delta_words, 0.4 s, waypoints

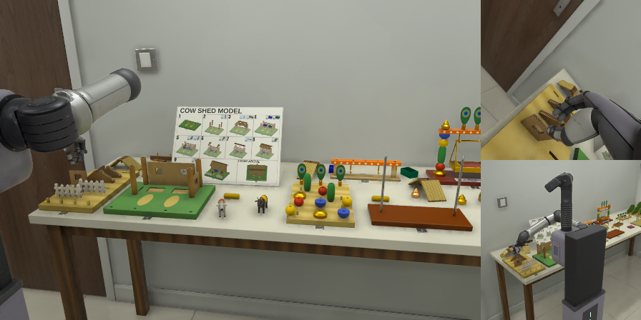R -570 404 1257, 0 100 0, 20 0 98, 16, tips 12 25 104, 20 54 105, 6 54 105, -8 34 55. Base. Camera 1296, -1 32 95, 100 3 0

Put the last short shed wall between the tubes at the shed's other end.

R right 1 down 37 near 2 tipnear 1 open 1t500499500i501500500m500500499r500500500
